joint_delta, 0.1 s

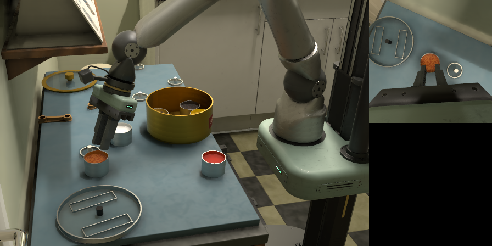R joints -19 24 -8 98 17 36 -30, 618 163 910, 35 20 -91, 50 -86 0, 20. Torso joints 394. Base. Camera 638 1080 1452, -20 -86 -48, -98 22 2

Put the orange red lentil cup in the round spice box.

R500502501500500497500500
